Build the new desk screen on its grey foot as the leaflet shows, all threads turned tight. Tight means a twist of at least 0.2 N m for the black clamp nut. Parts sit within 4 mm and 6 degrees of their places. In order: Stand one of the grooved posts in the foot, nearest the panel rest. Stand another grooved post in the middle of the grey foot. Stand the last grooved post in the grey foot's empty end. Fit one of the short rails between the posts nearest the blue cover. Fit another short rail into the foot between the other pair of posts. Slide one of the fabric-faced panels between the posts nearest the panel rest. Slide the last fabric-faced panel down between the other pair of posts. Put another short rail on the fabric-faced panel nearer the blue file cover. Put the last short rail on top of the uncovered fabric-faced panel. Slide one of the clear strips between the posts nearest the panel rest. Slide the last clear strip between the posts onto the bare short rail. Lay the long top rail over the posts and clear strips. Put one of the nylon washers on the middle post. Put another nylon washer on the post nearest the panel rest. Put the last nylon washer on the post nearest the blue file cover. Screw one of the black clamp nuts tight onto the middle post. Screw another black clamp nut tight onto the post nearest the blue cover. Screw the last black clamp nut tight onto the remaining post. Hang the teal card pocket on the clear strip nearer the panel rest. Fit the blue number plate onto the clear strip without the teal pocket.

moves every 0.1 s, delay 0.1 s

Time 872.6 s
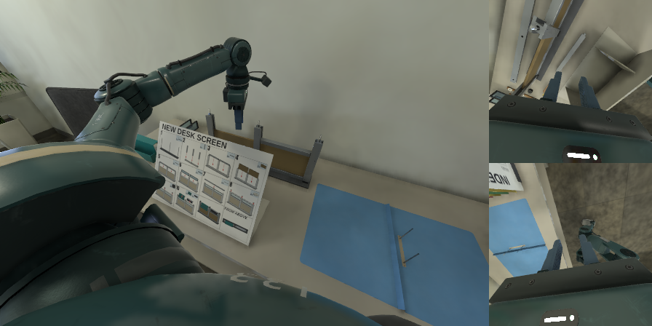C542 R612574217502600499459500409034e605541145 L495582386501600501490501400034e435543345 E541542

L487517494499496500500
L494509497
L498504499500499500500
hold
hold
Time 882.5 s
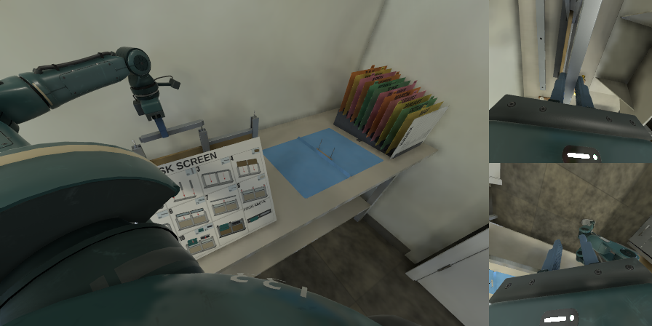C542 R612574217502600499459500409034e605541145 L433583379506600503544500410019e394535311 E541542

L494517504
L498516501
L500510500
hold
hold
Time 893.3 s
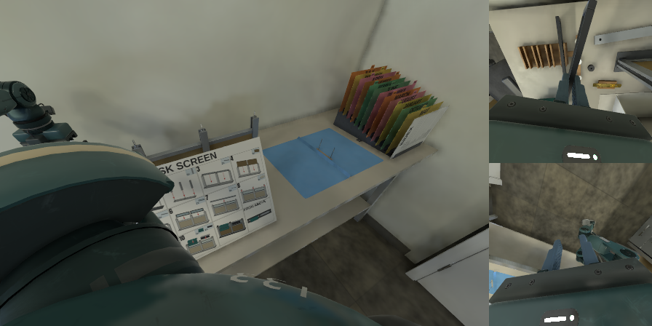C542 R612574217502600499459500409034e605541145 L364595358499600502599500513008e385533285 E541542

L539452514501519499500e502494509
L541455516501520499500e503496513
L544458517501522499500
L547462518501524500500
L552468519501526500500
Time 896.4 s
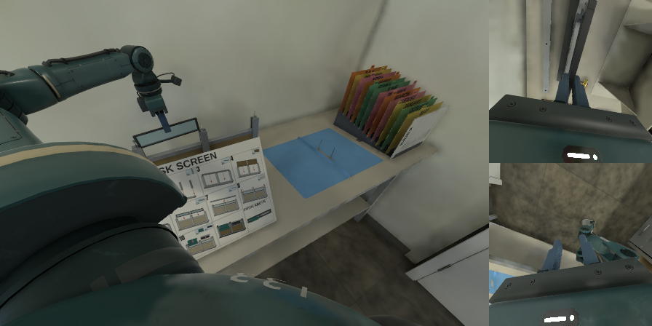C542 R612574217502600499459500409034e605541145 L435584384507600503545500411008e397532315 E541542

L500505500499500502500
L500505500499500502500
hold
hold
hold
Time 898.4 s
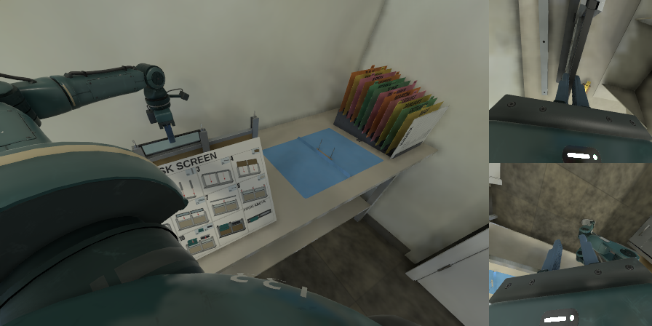C542 R612574217502600499459500409034e605541145 L435596385501600501545500411008e399534318 E541542

hold
hold
L500500500500500500515
hold
hold
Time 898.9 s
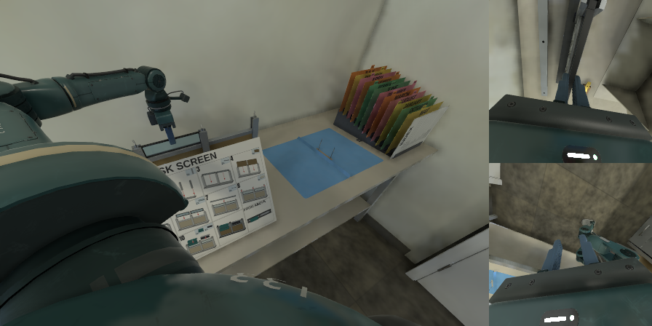C542 R612574217502600499459500409034e605541145 L435597385500600501545500411013e399534318 E541542

hold
hold
hold
L500491500500500500506
L500481500
L498471499500499500500
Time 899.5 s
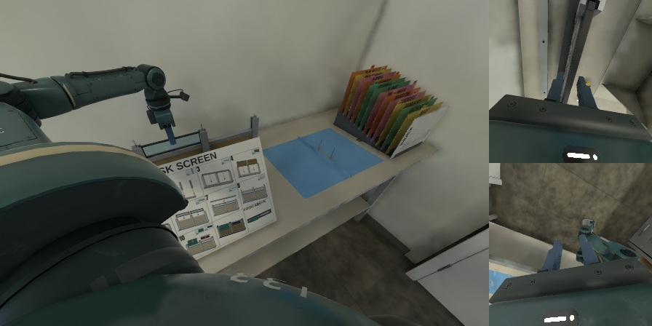C542 R612574217502600499459500409034e605541144 L435594384501600501545500411029e399534318 E541542

L493468497500496500500
L479470493500488500500
L464474487500480500500
L452476483500473500500e485483470
L445478480500469500500
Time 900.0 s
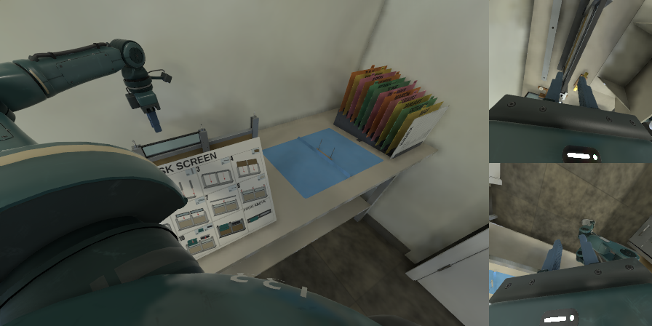C542 R612574217502600499459500409034e605541145 L422578380500600501567501426029e394528309 E541542

L439485478499466500500
L438496478499466500500
L439511479500466500500
L442524480500468500500
L448534481500471500500
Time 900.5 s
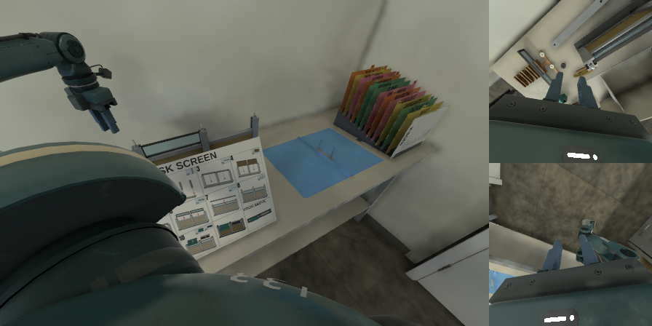C542 R612574217502600499459500409034e605541145 L394578370500600501596500472029e389522296 E541542

L453541483500474500500
L457547485500476500500
L458551486500477500500
L461552487500478500500
L461552486500478501500
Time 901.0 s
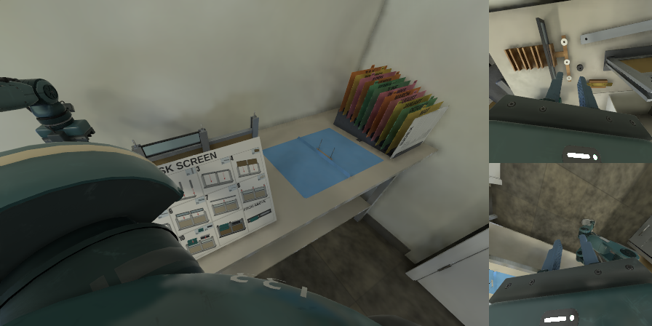C542 R612574217502600499459500409034e605541145 L370601362501600501599499517029e387525291 E541542

L465548487500480501500
L469543489500483500500
L480534493500489500500
L491523497
L498512499500499501500
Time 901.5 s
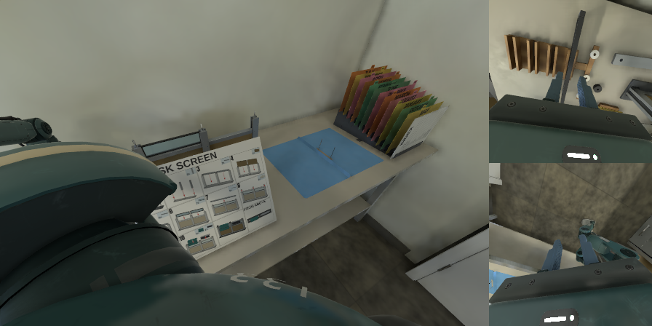C542 R612574217502600499459500409034e605541144 L355624357501600500589499545029e387537296 E541542

L500504500
hold
hold
hold
L500507499
L501514499
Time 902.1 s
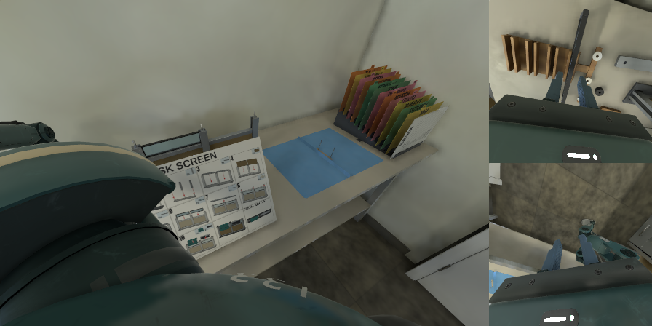C542 R612574217502600499459500409034e605541145 L355625357500600501589500545029e387537297 E541542

L501517501
L500515501
L500514500500499500500
L500512499
L500507500
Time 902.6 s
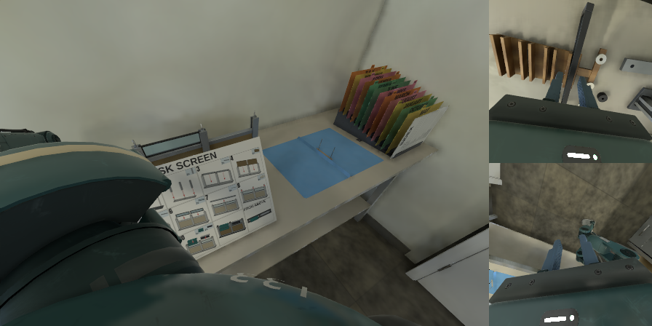C542 R612574217502600499459500409034e605541145 L355633356500600501589500545029e388541299 E541542

hold
hold
L500500500500500500477
hold
hold
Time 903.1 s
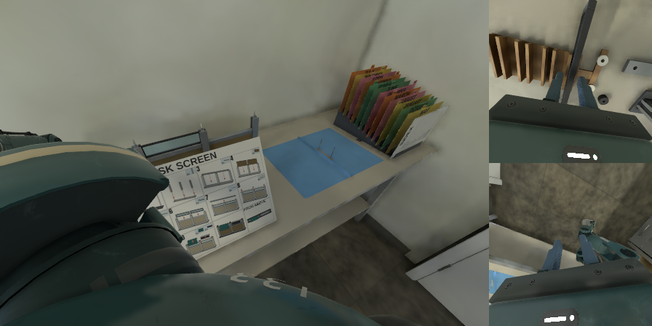C542 R612574217502600499459500409034e605541145 L355634356500600501589500545025e388542300 E541542

hold
hold
hold
L500500500500500500497
L500500500500500500497
L500500500500500500497
L500500500500500500497
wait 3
L500490500
L500479500
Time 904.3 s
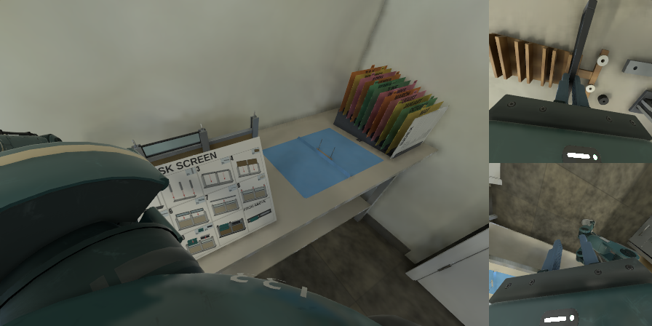C542 R612574217502600499459500409034e605541145 L355634356500600501589500545008e388542300 E541542

L500465499500501500500
L502456498500502500500
L506454495499507500500
L510459493499513500500
L513472491499517499500
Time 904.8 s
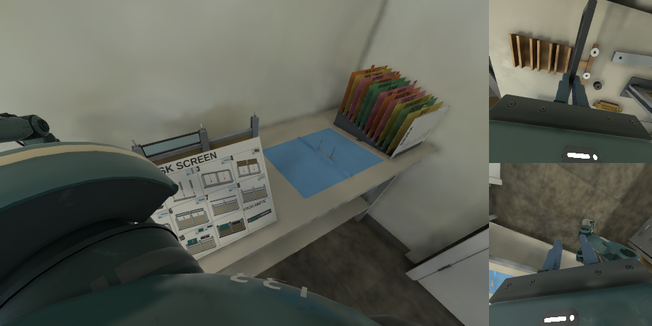C542 R612574217502600499459500409034e605541145 L356617355500600500591500541008e386532293 E541542

L514484489499519499500
L514493489499519500500
L515496489499519500500
L515498489499519499500
L514498489499520499500
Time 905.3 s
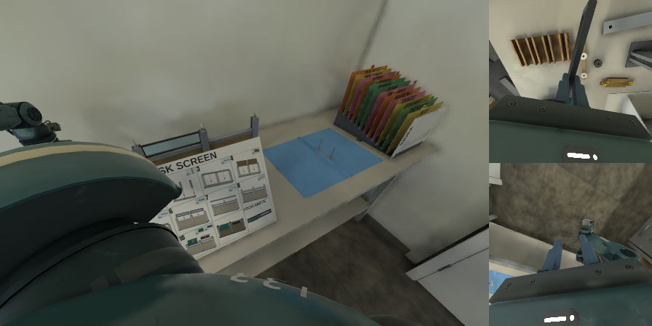C542 R612574217502600499459500409034e605541145 L363608350500600499600500510008e386526284 E541542

L514498489499520500500
L515498489499520500500
L516498489499519500500
L515497489499519500500
L516497490499519500500
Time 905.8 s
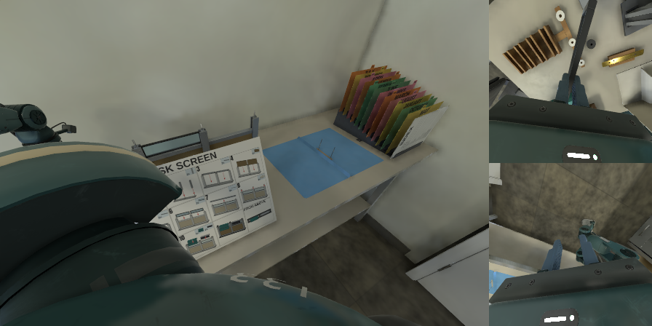C542 R612574217502600499459500409034e605541145 L371607344499600497597500474008e385524277 E541542

L518498492499519500500
L522498494499519500500
L525498495499519500500
L528498497499519500500
L532498500499519500500
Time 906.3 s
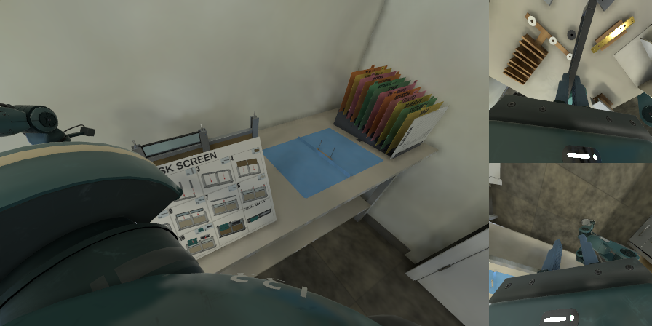C542 R612574217502600499459500409034e605541145 L382606340498600496582500443008e386521273 E541542

L540498505500519500500
L546499510500518500500
L549499515499515501500e500504523
L552499519499512501500
L553500523500508500500
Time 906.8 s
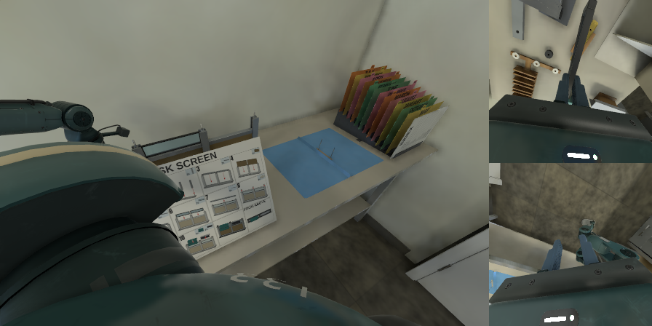C542 R612574217502600499459500409034e605541145 L402605343496600496559500420008e386521279 E541542

L551501525500505500500
L551500526500504500500
L550500527500503499500
L550498527500503500500
L549495527501503500500
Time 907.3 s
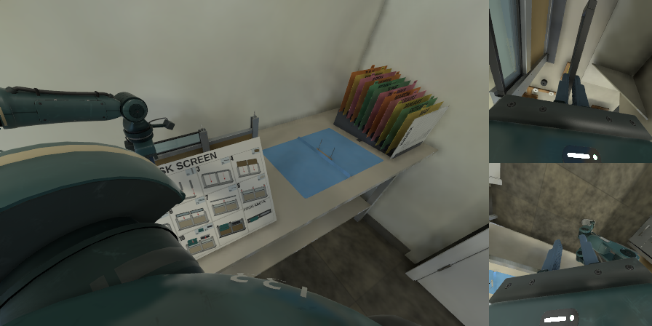C542 R612574217502600499459500409034e605541145 L432605357495600496550499414008e391529305 E541542

L549492528501503500500
L547489529501502500500
L545484529502502501500
L544480529502502501500
L542475529503502501500
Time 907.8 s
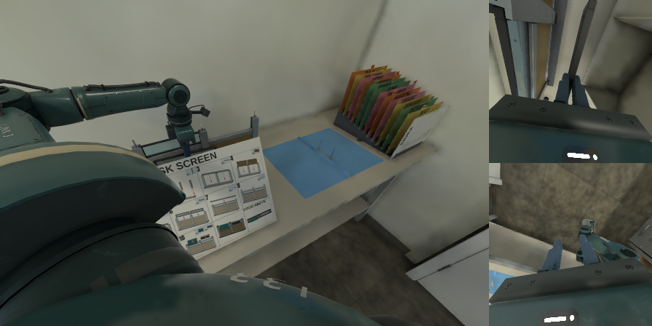C542 R612574217502600499459500409034e605541144 L454600371494600498547501411008e401539322 E541542

L539470530503501501500e537515534
L534466529503501502500
L531462528504500502500
L529460527504500502500
L527459528504500502500
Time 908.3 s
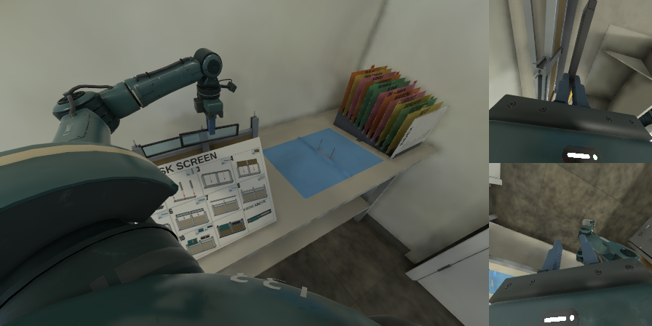C542 R612574217502600499459500409034e605541144 L473584386491600503545507411008e421546338 E541542

L527461530e543484520
Re500500501 L525468533e543474515
L517486536498500498500e541479512
L509505537494500496500e541489509
L502520529493500496500e532498506
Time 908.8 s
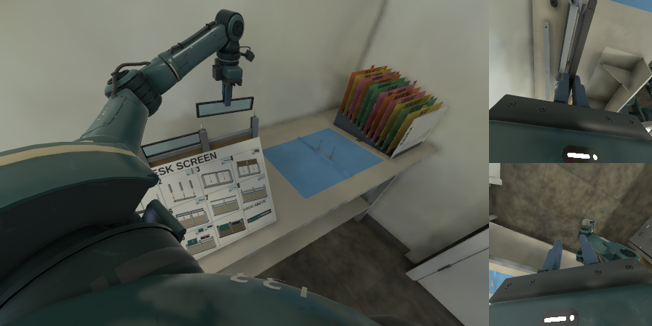C542 R612574217502600499459500409034e605541145 L486567402490599505545509411008e443538348 E541542

L500525519495500497500
L499526509
L499522503
L499514501
hold
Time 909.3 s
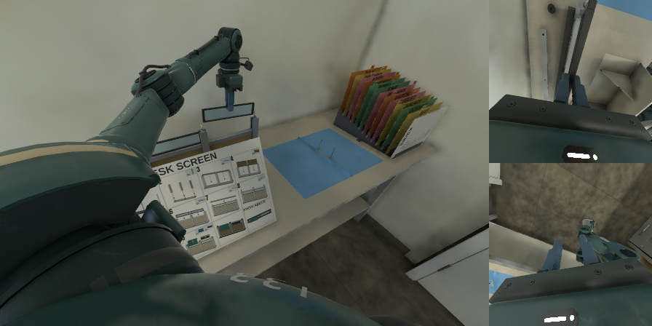C542 R612575217502600499459500409034e604541144 L487578411494600497545500411008e453540349 E541542

hold
hold
L500501500
L500503500
L500504500
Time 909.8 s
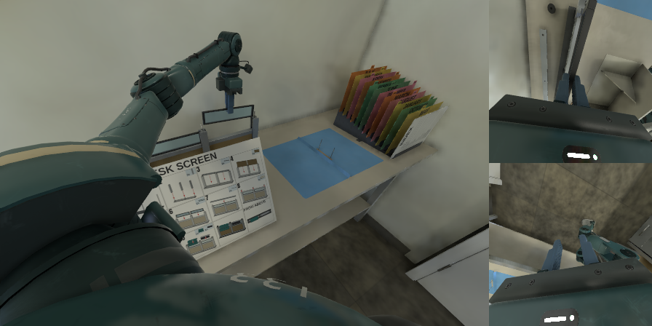C542 R612575217502600499459500409034e605541144 L487580411494600497545500411008e452541349 E541542

L499505500
L499506500
L500506500
L501505500
L502504501
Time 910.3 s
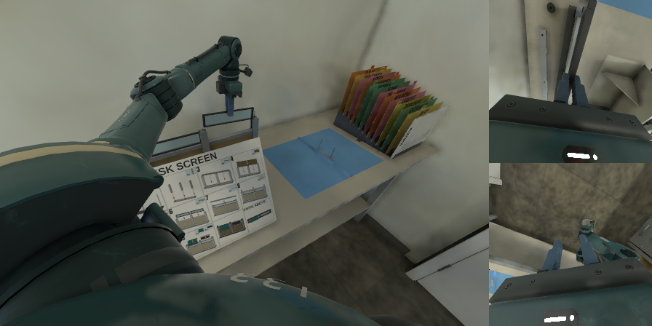C542 R612575217502600499459500409034e605541144 L487583411494600497545500411008e452542349 E541542

L502504501500500499500
L502505501
L500505500501500498500
L500505500
L500504500501500498500
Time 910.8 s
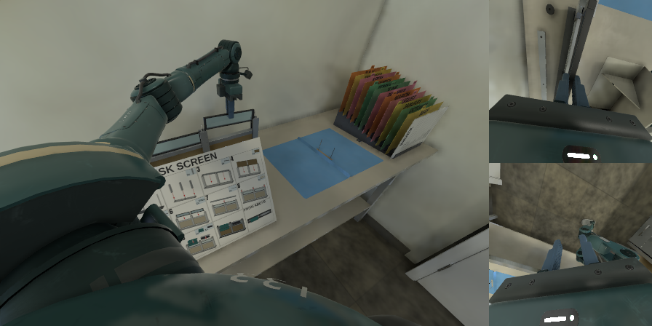C542 R612575217502600499459500409034e605541145 L487585411496600498545500411008e451544349 E541542

hold
L501501500
hold
hold
L500506500501501498500
L499512500502501497500
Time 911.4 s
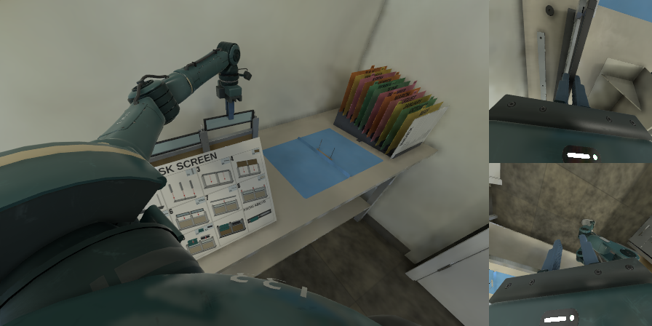C542 R612575217502600499459500409034e605541145 L487586411497600499545500411008e450544349 E541542

L499517500
L499518500501500499500
L499516499500500499500
L499511500
L500508500
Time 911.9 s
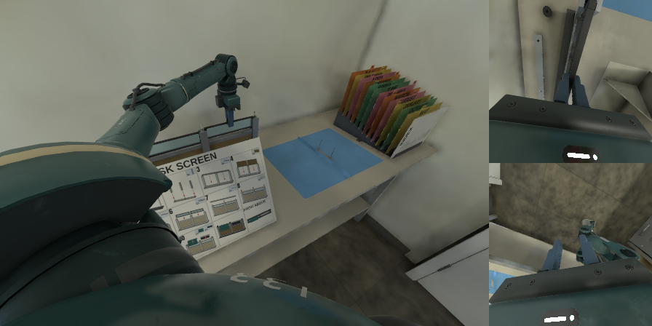C542 R612575217502600499459500409034e605541144 L487594411501600500544500410008e446548348 E541542

L500507500
L500505500
hold
hold
L500501500500500500515
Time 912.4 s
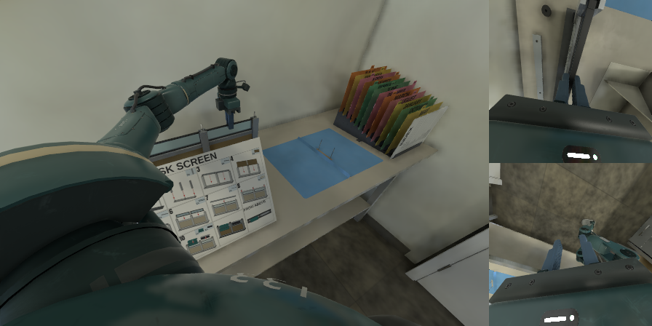C542 R612575217502600499459500409034e605541145 L487597411501600500544500410008e446549348 E541542

hold
hold
hold
hold
hold
L500491500500500500523
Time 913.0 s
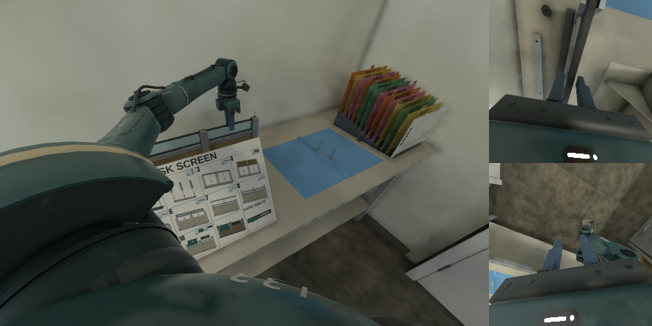C542 R612575217502600499459500409034e605541144 L487597411501600500544500410023e446549348 E541542

L499481500
L498473500
L495470500
L483471499500499500500e490487499
L469474498e479488496
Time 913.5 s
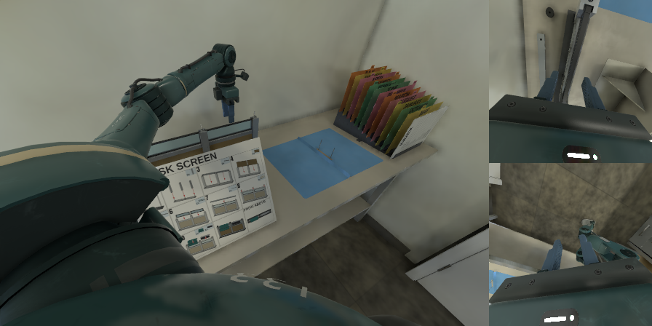C542 R612575217502600499459500409034e604541144 L484584411501600500545500411046e444544348 E541542

L455477497500498500500e471490492
L447480497500498500500
L442494496500498500500
L442511496500498500500
L447529496500498501500
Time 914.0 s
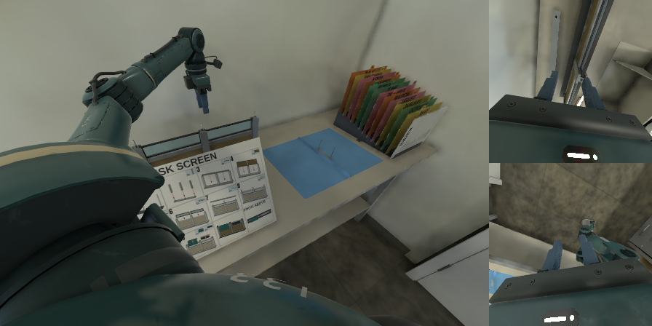C542 R612575217502600499459500409034e604541145 L460578409501600501547500412046e431542344 E541542

L454540497500498501500
L460548498499498500500
L464551498
L467553498500499500500
L468555498
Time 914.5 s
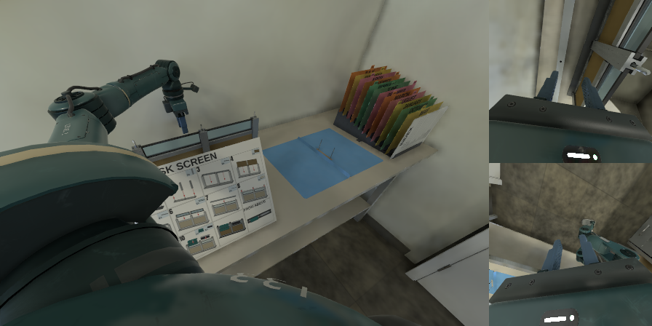C542 R612575217502600499459500409034e605541144 L438600408501600500550499413046e417546336 E541542

L469555498501498500500
L471553498
L477550498500499500500
L486546499
L494536500
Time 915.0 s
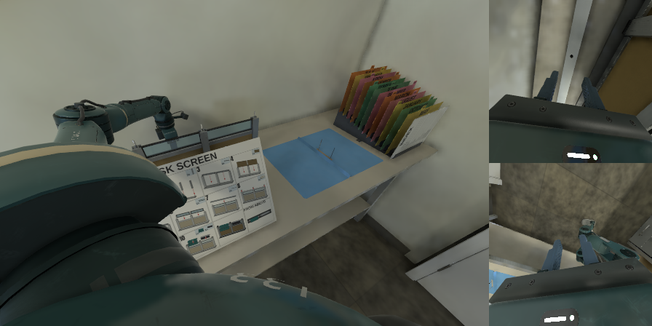C542 R612575217502600499459500409034e605541144 L423630407501600500552499415046e417554335 E541542

L499524500
L501511500
L500504500
hold
hold
Le500495500
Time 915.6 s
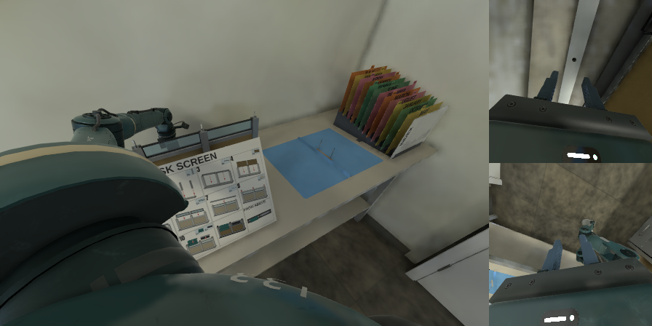C542 R612575217502600499459500409034e605541144 L423637407501600500552499415046e419557336 E541542

hold
Le501493501
hold
Le503493504
hold
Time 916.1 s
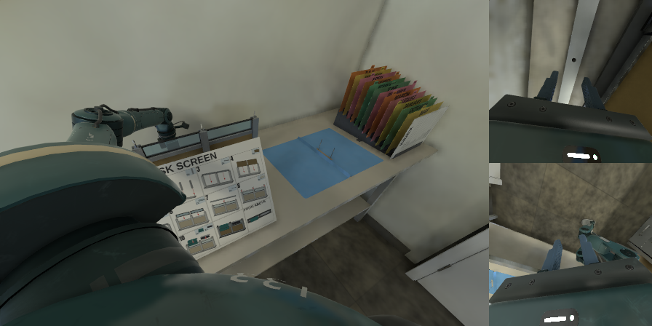C542 R612574217502600499459500409034e605541145 L423637407501600500552500415046e420554337 E541542

Le503492503
hold
Le503493503
hold
hold
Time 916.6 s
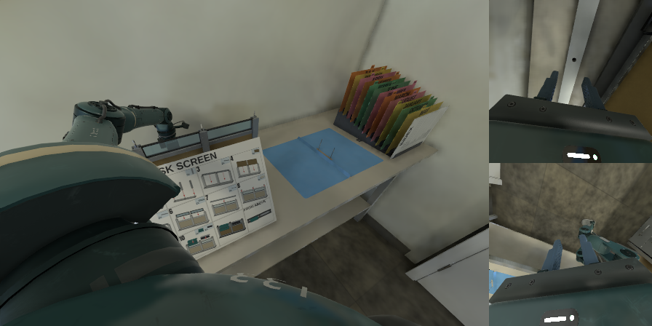C542 R612574217502600499459500409034e605541145 L423637407501600500552499415046e421551338 E541542

hold
hold
L500506500
L500511500e508502504
L501513500e508505504
L500512501e507506502
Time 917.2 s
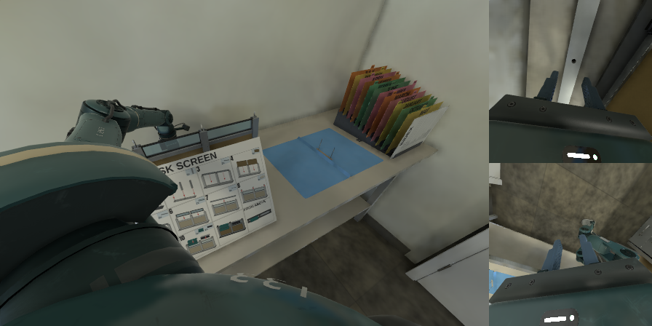C542 R612574217502600499459500409034e605541145 L423639407501600500552499415046e423551339 E541542

L500512499
L500510500
L500506500
hold
hold
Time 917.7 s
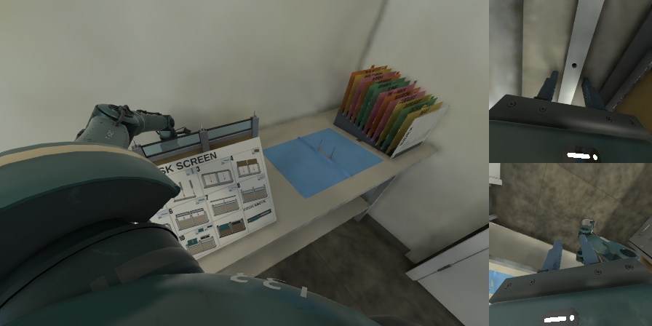C542 R612574217502600499459500409034e605541145 L423644407501600500552499415046e426554340 E541542

L500500500500500500471
hold
hold
hold
hold
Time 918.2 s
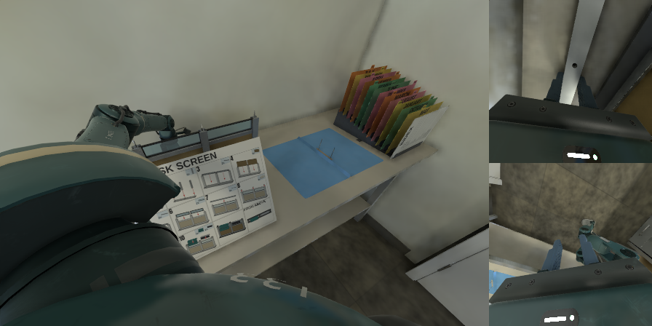C542 R612574217502600499459500409034e605541145 L423644407501600500552499415028e426554340 E541542

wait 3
L501490500
L502479499
L506463498
L511451496
L515441495500501500500
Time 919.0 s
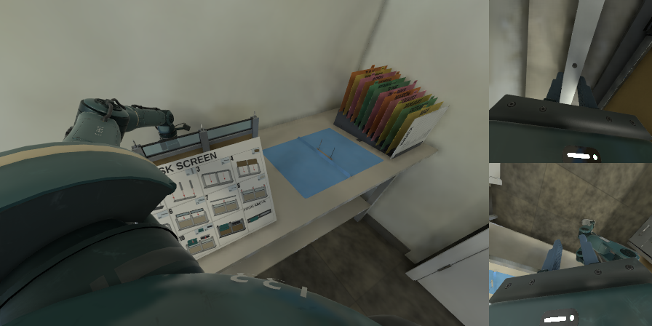C542 R612574217502600499459500409034e605541144 L424634406500600500552500415028e418547337 E541542

L515437494
L516435494500501499500
L516436493500501499500
L518436493500502499500
L521437492
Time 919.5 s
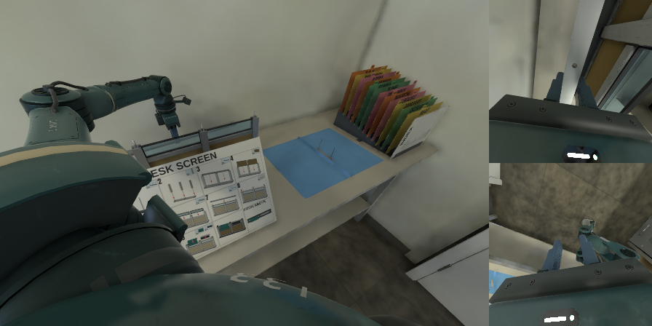C542 R612574217502600499459500409034e605541145 L431604403500600500551500414028e411542331 E541542

L527441490500502499500
L533449487500503499500
L539471485500503500500
L541493485500503500500e506494502
L529510489
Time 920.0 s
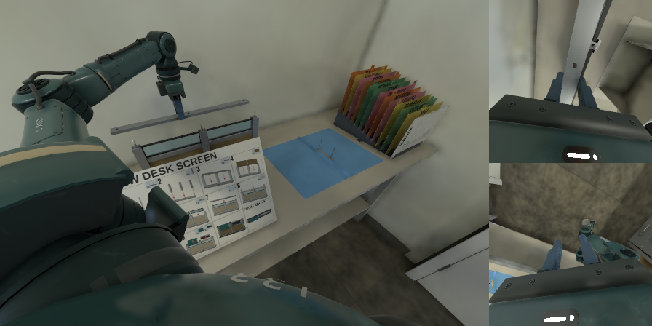C542 R612574217502600499459500409034e605541145 L446577397500600501547501412028e412538332 E541542

L516513494500502499500
L505510497
hold
hold
hold
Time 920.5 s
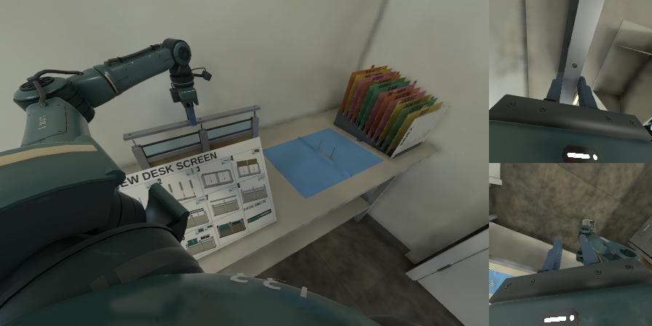C542 R612574217502600499459500409034e605541145 L454582394500600500545500411028e412538332 E541542

L500500500
L500503500
L500505500500500499500
L500505500
L500505501
L500505500
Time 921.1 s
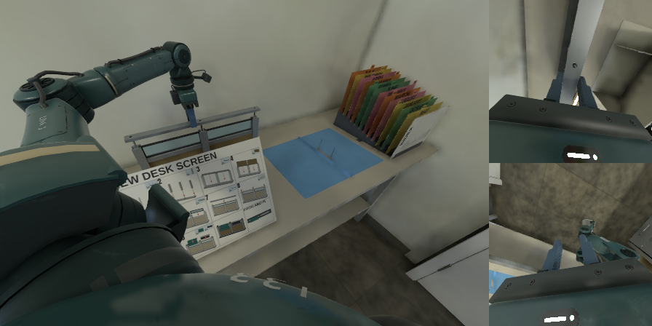C542 R612574217502600499459500409034e605541144 L454584394501600500545500411028e412538332 E541542

L500505500
L500505500
L500505500
L500505500
L500505499
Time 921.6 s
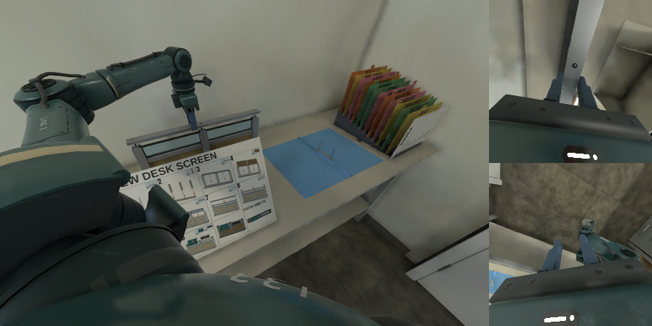C542 R612574217502600499459500409034e605541144 L454587394501600500545500411028e412539332 E541542

L500504500
L500504500
L500505500
L500505500
L500505500
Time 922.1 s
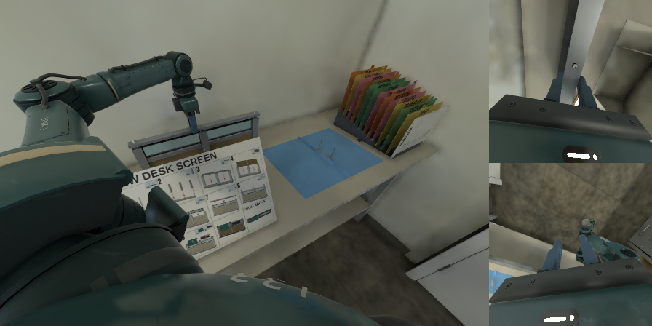C542 R612574217502600499459500409034e605541144 L454590394501600500545500411028e411539332 E541542

L501503500
hold
L500500500
L500500500
hold
L500501500500500500514
hold
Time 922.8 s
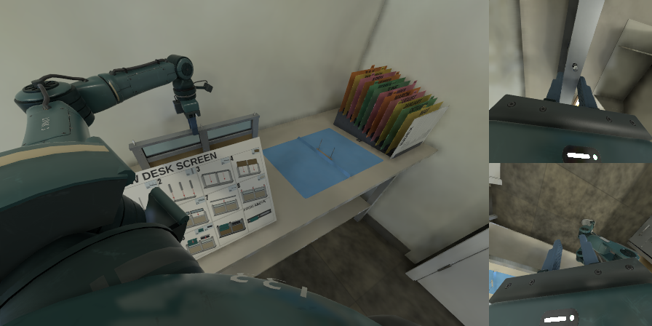C542 R612574217502600499459500409034e605541145 L454591394501600500545500411028e411539332 E541542

hold
hold
hold
hold
L500491500
L499481500
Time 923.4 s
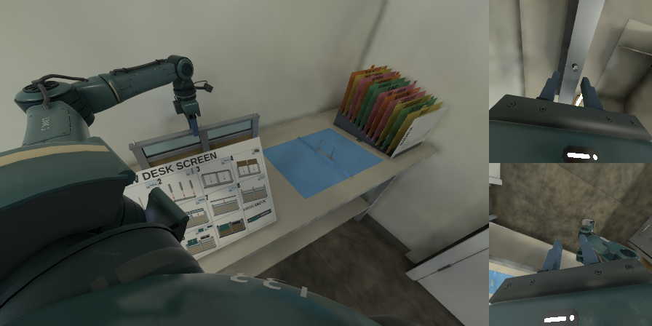C542 R612574217502600499459500409034e605541145 L454592394501600500545500411042e411539332 E541542

L494474501500497500500
L485474503500494500500
L468483507500487500500
L452493510500481500500
L441500511500477500500
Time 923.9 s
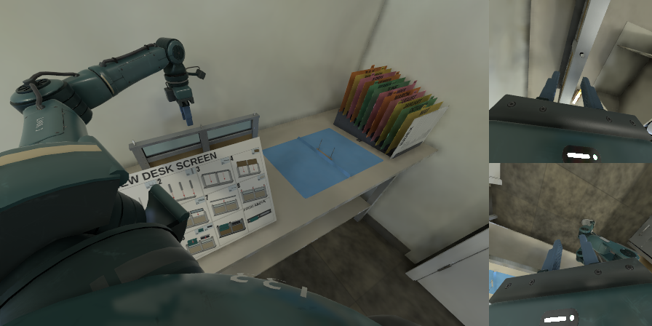C542 R612574217502600499459500409034e604541145 L445581396501600500557500418042e409539330 E541542

L438502511500475500500
L437504510500474500500
L437507507500474501500
L438514502500473501500
L440522495500472501500
